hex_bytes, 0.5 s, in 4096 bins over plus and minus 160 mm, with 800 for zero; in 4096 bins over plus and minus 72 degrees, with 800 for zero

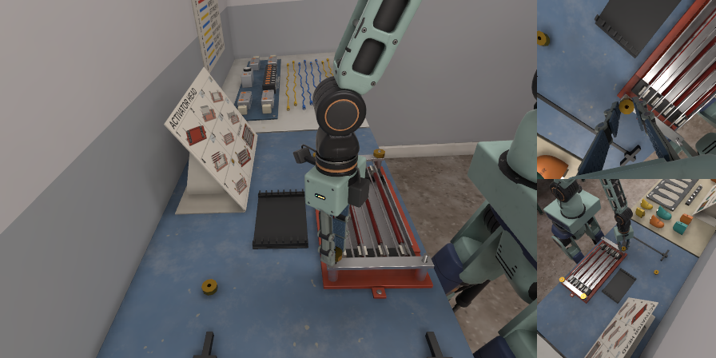R 85 466 427, 1 100 -1, 62 0 78, 29. Base. Camera 564, -5 57 82, 100 8 0

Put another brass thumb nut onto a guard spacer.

80A8058477FC801802DA0800800800
